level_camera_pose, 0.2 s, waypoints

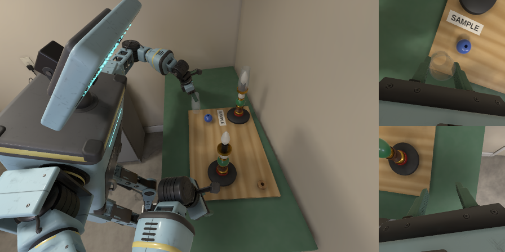R 3 645 222, 37 92 15, 35 1 -94, 59. L -21 680 855, 32 95 5, 16 0 -99, 47. Base. Camera 1598, -6 74 67, 100 8 0
R501661306537592515535501406059 L495670464532595505516500401047 B500500500

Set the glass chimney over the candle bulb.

R501661305 L496660457532595504512500401042
